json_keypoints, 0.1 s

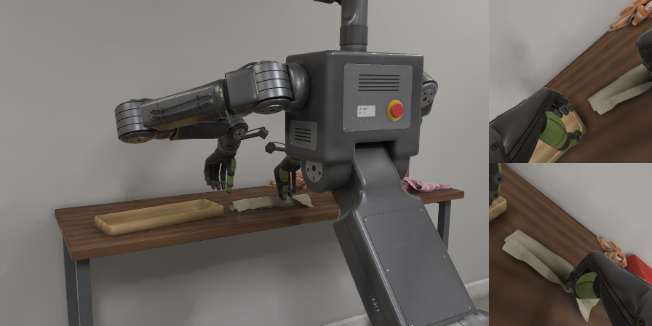R 394 -43 41, -1 0 -100, 100 -10 -1, 0, tips 13 44 124, 19 51 126, 3 51 127, -12 47 122, -27 49 110. L 402 158 88, 1 0 -100, -100 5 -1, 40, tips 15 -19 124, 21 -75 125, 4 -74 125, -13 -75 121, -28 -77 109. Base. Camera -835 729 376, 88 -45 -16, -46 -89 0
{"right": {"points": [395.4, -43.2, 160.9, 384.4, -41.8, 41.0, 404.3, -43.7, 40.8], "thumb": [12.5, 43.8, 124.3], "index": [19.0, 51.0, 125.7], "middle": [3.1, 50.8, 126.7], "ring": [-12.4, 46.9, 121.7], "little": [-27.4, 49.1, 109.5]}, "left": {"points": [401.3, 158.6, 207.7, 372.2, 159.8, 87.4, 432.3, 156.6, 87.9], "thumb": [14.9, -19.2, 124.2], "index": [20.6, -74.5, 125.3], "middle": [3.7, -74.3, 125.1], "ring": [-12.9, -75.2, 121.4], "little": [-27.7, -76.6, 109.2]}, "base": [0.0, 0.0, 0.000]}

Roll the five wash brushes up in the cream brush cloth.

{"right": {"points": [394.1, -43.1, 160.9, 383.6, -41.9, 41.0, 403.5, -43.9, 40.9], "thumb": [17.2, 65.4, 114.3], "index": [19.3, 37.5, 120.4], "middle": [4.1, 42.9, 122.5], "ring": [-12.4, 47.1, 121.7], "little": [-27.5, 49.3, 109.3]}, "left": {"points": [401.3, 158.4, 207.5, 372.0, 159.6, 87.2, 432.6, 156.4, 87.7], "thumb": [15.0, -18.8, 124.1], "index": [20.5, -74.6, 125.3], "middle": [3.8, -74.4, 125.0], "ring": [-12.8, -74.7, 121.4], "little": [-27.7, -76.1, 109.2]}}
